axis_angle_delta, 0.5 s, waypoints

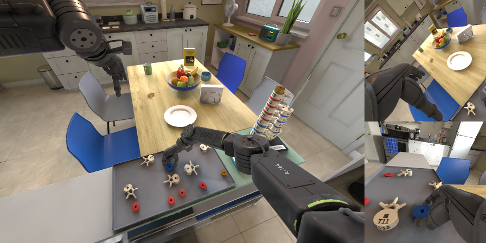R 495 2 16, -51 15 -85, 29 96 0, 19, tips 14 16 105, 13 60 105, 6 37 60, -8 34 54, -18 33 49. L 556 121 434, 0 0 -100, -100 0 0, 81, tips 13 10 103, 18 -89 104, 3 -90 105, -11 -90 102, -24 -88 86. Base. Head -8 44. Camera 136 -11 663, 71 -10 -70, -14 -99 0

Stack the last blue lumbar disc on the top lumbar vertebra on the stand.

right position: 0.3 -0.2 4.2; rotation: -0.07 0.02 -1.00 8.4; gripper: 0.4; thumb: -0.1 0.5 -0.1; index: 0.0 -0.6 -0.1; middle: 0.0 0.0 -0.5; ring: 0.0 0.0 -0.4; little: 0.0 0.0 -0.3
left position: 0.0 0.0 0.0
base: 0.0 0.0 0.0
head: -0.1 0.0
